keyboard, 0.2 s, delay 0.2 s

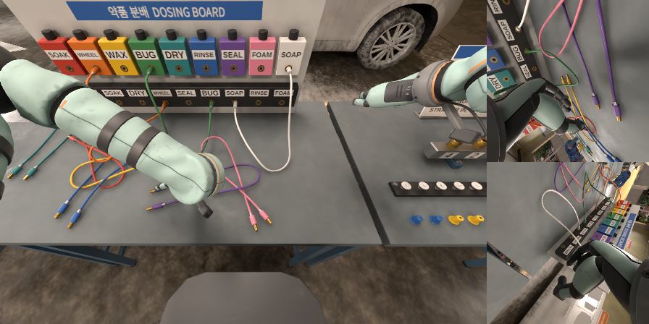R 294 249 347, 40 59 70, -92 26 30, 14, tips 14 19 91, 15 55 92, 5 37 62. L -199 393 231, -81 59 -6, -12 -27 -96, 25, tips 13 -11 104, 15 -47 92, 4 -49 105. Base. Head 0 45. Camera 1326, 0 81 58, 100 0 0

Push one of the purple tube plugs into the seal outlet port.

R> w1 x7 thumb 0 2 0 L> a5 f17 s4 q2 x1
